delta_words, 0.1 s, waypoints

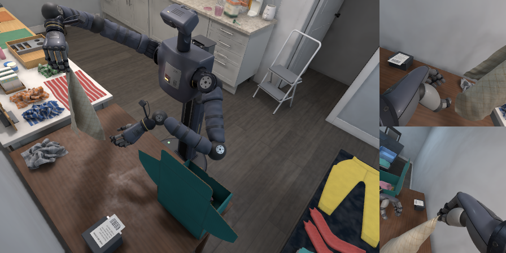R -426 518 775, 12 94 -33, 30 -35 -89, 0, tips 14 43 125, 21 52 126, 5 47 126, -13 47 122, -28 49 110. L -259 812 718, -80 52 29, 34 0 94, 42, tips 15 -18 124, 21 -75 126, 4 -75 125, -12 -75 122, -27 -78 109. Base. Camera 1057, 8 71 70, 99 -11 0

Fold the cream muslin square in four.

R left 2 up 1 away 4 ccw 9t503527489i499483493m500493496r500500500l500501500 L left 3 up 3 near 2 cw 3 close 1t500500500i500501500m500500500r500500500l500500500
